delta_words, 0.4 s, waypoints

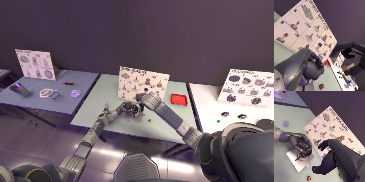R 25 552 338, -1 100 0, -24 0 97, 64, tips 15 7 124, 24 86 125, 7 86 125, -10 40 66, -21 39 59. L -21 621 356, 99 0 -13, -13 1 -99, 8, tips 17 -32 123, 15 -67 126, 7 -44 69, -10 -40 61, -21 -40 55. Base. Head -9 50. Camera 730, 0 76 65, 100 0 0

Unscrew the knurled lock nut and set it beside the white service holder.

R left 30 down 7 away 15 cw 36 open 1t500499500i500501500m500500500r500500499l500499500 L right 1 down 1 away 1 ccw 19 close 8t503464482i509547473m500500495r500499496l500499497 B500500500 E500500
